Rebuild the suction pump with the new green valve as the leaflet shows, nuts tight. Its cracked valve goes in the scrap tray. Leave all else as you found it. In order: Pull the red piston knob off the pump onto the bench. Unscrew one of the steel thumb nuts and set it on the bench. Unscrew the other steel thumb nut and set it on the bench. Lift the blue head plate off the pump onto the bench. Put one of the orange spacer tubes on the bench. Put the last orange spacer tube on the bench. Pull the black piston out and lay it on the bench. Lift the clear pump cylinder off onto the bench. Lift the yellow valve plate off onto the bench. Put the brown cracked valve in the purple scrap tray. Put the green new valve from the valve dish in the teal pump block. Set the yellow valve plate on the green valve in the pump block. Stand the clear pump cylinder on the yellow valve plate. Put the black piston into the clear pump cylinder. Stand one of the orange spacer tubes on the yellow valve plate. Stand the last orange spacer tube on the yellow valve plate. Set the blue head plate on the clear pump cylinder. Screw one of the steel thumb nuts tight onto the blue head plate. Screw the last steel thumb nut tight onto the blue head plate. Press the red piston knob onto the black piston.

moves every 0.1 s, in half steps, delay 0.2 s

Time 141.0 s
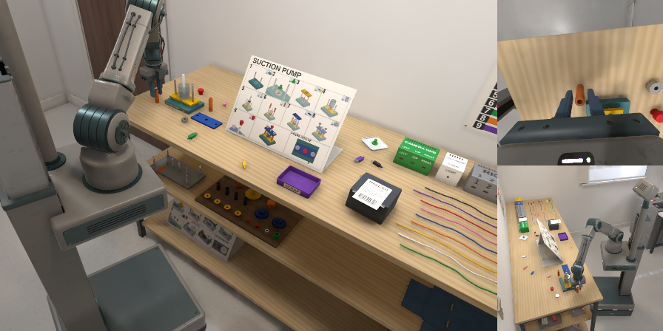C538 R416680590500600499559501581028e431572520

hold
R500470500
R502438498
R511408496
R525394497500500502500
R558404495
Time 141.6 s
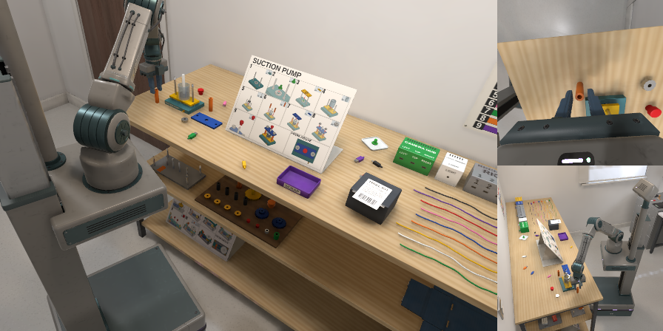C538 R416673590500600499559501581028e431569517

R589428490500500500503
R608446490
R606458489
R579482490
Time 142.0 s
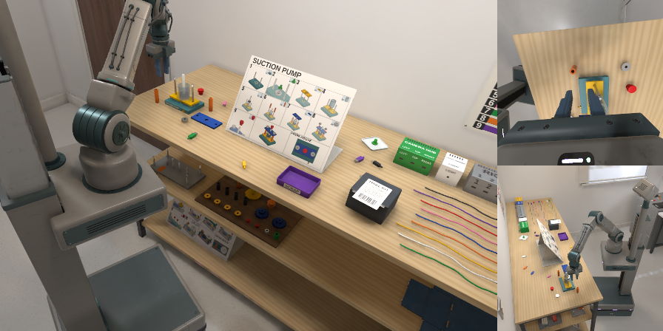C538 R428654589500600499559501581031e435561509

R548502495
R521510498
R508508500
hold
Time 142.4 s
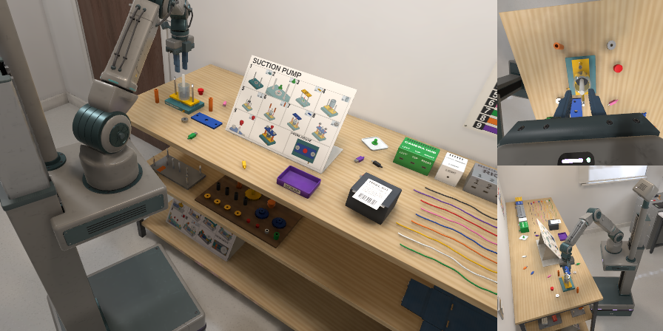C538 R445649587499600499559501581031e442560505

R500502500
hold
hold
R498524500
